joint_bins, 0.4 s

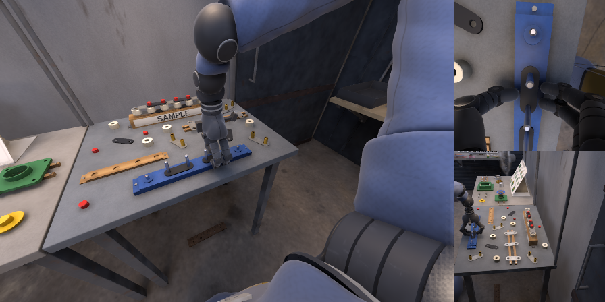R joints 145 38 -124 138 -61 29 4, 508 -173 23, 2 1 -100, -100 -2 -2, 35, tips 0 -30 159, 15 28 160, -15 27 160. Torso joints 408. Base. Camera 131 -42 384, 69 -33 -64, -43 -90 0

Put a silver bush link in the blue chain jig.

136 130 133 123 122 142 123 59 128 128 128 128 128 129 128 128 128 128 128 128 128
